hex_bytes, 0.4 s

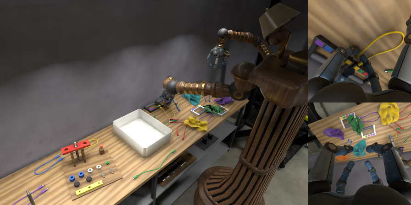R 573 686 1701, 2 100 8, -96 -1 28, 60, tips 0 -40 179, 40 0 179, 0 39 179, -39 0 179. L 190 1128 1707, -1 100 0, 71 1 -71, 163, tips 0 148 155, 15 0 178, 0 -34 132, -13 0 177. Base. Camera 1170, 3 54 84, 100 -5 0

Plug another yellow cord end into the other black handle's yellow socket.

800800800800800800B188008008008008008008008008008008008008017CF85A7F08087D42A4800800800800800800800800800800800800800800800
